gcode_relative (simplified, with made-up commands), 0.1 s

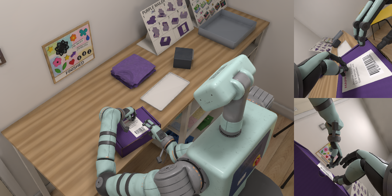R 405 0 910, 85 -8 -52, 52 -4 85, 34, tips 11 13 105, 18 60 105, 3 60 105. L 504 4 892, 4 -21 -98, -19 96 -21, 0, tips 12 -50 101, 20 -41 101, 3 -37 101. Base. Camera -150 580 1974, 47 -49 -73, -72 -69 0

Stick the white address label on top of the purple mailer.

T1 G91 G1 X-0.8 Y-16.9 Z3.0 A0.0 B1.5 C2.6 S30.2
T1 M100 (thumb) 0.1 1.3 -0.1
T2 G91 G1 X-10.3 Y0.9 Z0.1
T2 M100 (thumb) 2.2 -6.6 -7.4
T2 M100 (index) -1.7 4.8 -3.3
T2 M100 (middle) -0.1 3.7 -1.8
